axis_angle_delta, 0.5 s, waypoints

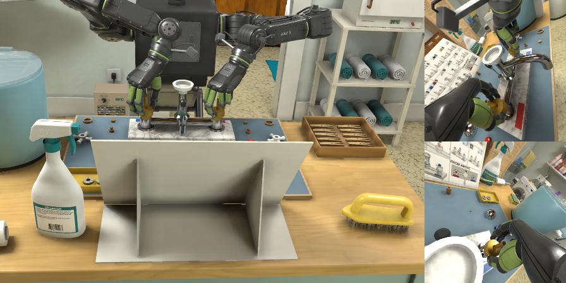R 492 -95 98, 1 0 -100, 67 -74 0, 32, tips 12 23 124, 25 70 125, 5 71 126, -10 40 59, -22 41 53. L 492 107 97, 0 -1 -100, -67 74 -1, 31, tips 20 -23 125, 24 -69 125, 5 -70 126, -10 -40 59, -21 -40 53. Base. Camera 1774 -72 744, -86 11 -50, 9 99 7

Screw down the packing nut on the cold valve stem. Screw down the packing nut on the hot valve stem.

right position: -0.1 -0.2 0.0; rotation: -0.02 -0.01 1.00 20.2; gripper: 4.1; thumb: -0.1 -0.4 0.0; index: -0.1 0.4 0.0; middle: 0.0 0.4 0.0; ring: 0.0 0.0 0.2; little: 0.0 -0.1 0.2
left position: -0.1 -0.1 0.1; rotation: -0.01 -0.01 1.00 20.7; gripper: 4.2; thumb: -0.1 0.5 0.0; index: 0.0 -0.5 0.0; middle: 0.0 -0.4 0.0; ring: 0.0 0.0 0.2; little: 0.0 0.0 0.2
base: 0.0 0.0 0.0
